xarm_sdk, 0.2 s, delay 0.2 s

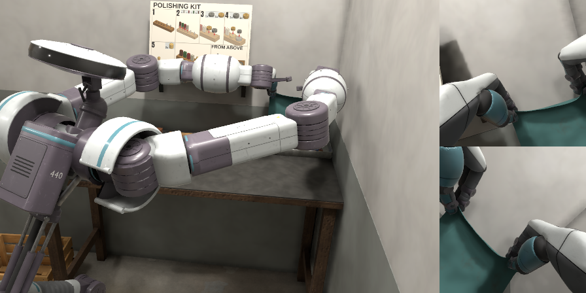R 1077 -356 1045, 54 5 -84, 74 45 50, 0, tips 20 49 154, 32 62 155, 6 62 155. L 996 -186 1045, 55 2 -84, -73 -47 -49, 0, tips 19 -48 154, 26 -64 155, 6 -62 153. Base. Camera -582 -866 1582, 78 46 -43, 52 -85 3
right.set_servo_cartesian([1077.4, -356.3, 1045.0, 149.2, 11.9, 114.5])
right.set_gripper_position(0)
right.move_thumb(20.2, 48.6, 153.6)
right.move_index(31.9, 61.8, 154.8)
right.move_middle(6.4, 61.5, 154.8)
left.set_servo_cartesian([996.3, -186.1, 1044.9, -149.6, -13.9, -65.2])
left.set_gripper_position(0)
left.move_thumb(19.0, -48.1, 154.0)
left.move_index(26.4, -64.4, 155.2)
left.move_middle(6.4, -61.7, 153.3)
base.move(0.0, 0.0, 0.0)

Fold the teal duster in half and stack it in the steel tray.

right.set_servo_cartesian([1080.9, -354.3, 1036.6, 148.7, 11.6, 114.4])
right.move_thumb(23.8, 72.4, 145.3)
right.move_index(28.9, 46.2, 148.3)
right.move_middle(6.5, 54.4, 151.2)
left.set_servo_cartesian([1001.2, -183.5, 1036.5, -148.8, -13.9, -65.4])
left.set_gripper_position(2)
left.move_thumb(24.2, -73.5, 144.4)
left.move_index(28.3, -46.5, 147.5)
left.move_middle(6.7, -57.0, 150.7)
base.move(-0.1, -0.1, 0.0)
